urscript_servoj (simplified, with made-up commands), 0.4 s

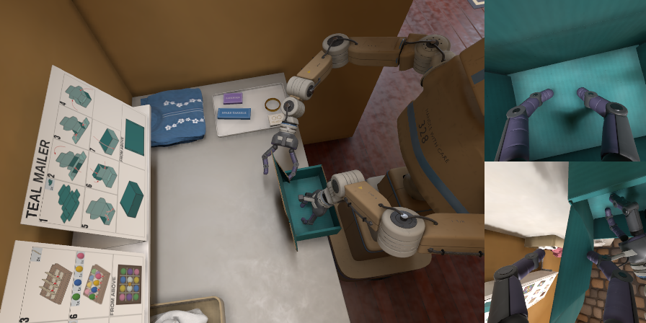R joints 73 38 -80 84 -31 8 -21, 543 -84 954, 38 77 -51, -90 44 1, 68, tips 0 -41 146, 0 43 147. L joints 91 -6 -117 78 -57 -17 -106, 463 30 819, 38 -7 -92, -17 -98 0, 37, tips 0 27 146, 0 -27 146. Torso joints 491. Base. Camera 648 360 1942, 1 -46 -89, -99 14 -9
right: servoj([1.2716, 0.6580, -1.4024, 1.4745, -0.5417, 0.1441, -0.3741])
right: rq_move(118)
right: set_thumb([0.000, -0.041, 0.146])
right: set_index([0.000, 0.043, 0.147])
left: servoj([1.5947, -0.0966, -2.0433, 1.3593, -0.9996, -0.2881, -1.8469])
left: rq_move(179)
left: set_thumb([0.000, 0.027, 0.146])
left: set_index([0.000, -0.027, 0.146])
set_torso([0.491])
set_base([0.000, 0.000, 0.0000])

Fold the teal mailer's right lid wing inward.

right: servoj([1.2883, 0.5973, -1.4092, 1.3665, -0.5454, 0.1769, -0.3949])
right: rq_move(121)
right: set_index([0.000, 0.042, 0.147])
left: servoj([1.5677, -0.1111, -2.0610, 1.3235, -0.9830, -0.2853, -1.8620])
left: rq_move(182)
left: set_thumb([0.000, 0.030, 0.148])
left: set_index([0.000, -0.022, 0.147])
set_base([0.000, 0.000, 0.0001])
